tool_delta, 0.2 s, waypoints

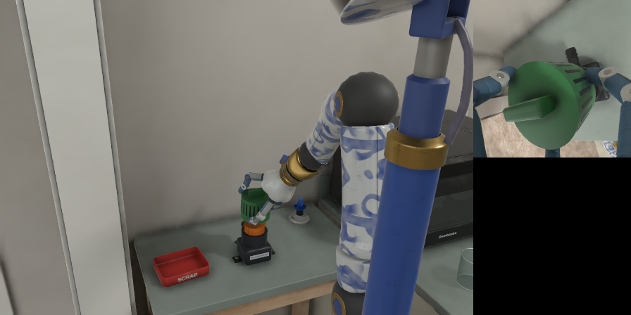R 51 597 1017, -52 77 38, 62 64 -45, 83, tips 0 -53 146, 42 25 146, -41 24 146. Base. Camera 1622, 0 41 91, 100 0 0

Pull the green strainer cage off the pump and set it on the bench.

R515507483500505506485t500529495i463479487m537478485 B500500500
